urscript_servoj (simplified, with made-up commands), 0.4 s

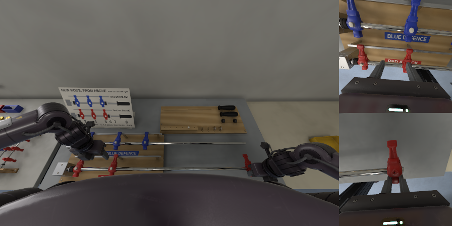R joints 87 111 -125 129 -61 -21 -78, 193 -403 83, -4 0 -100, 1 -100 0, 19. L joints 102 87 -124 132 -79 -9 -46, 257 330 144, -14 0 -99, 0 -100 0, 60. Torso joints 822. Base. Head 0 56. Camera 124 -1 713, 56 0 -83, 0 -100 0
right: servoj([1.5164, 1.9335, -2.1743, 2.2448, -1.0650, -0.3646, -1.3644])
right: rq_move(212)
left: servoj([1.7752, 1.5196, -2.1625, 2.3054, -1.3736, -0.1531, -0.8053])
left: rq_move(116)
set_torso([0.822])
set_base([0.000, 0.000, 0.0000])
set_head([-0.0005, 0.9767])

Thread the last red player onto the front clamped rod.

right: servoj([1.3720, 1.6631, -2.1369, 2.4073, -1.0211, -0.5048, -0.9857])
right: rq_move(229)
left: servoj([1.7761, 1.5211, -2.1618, 2.3047, -1.3748, -0.1516, -0.8073])
set_base([0.000, 0.000, 0.0001])
set_head([0.0006, 0.9754])
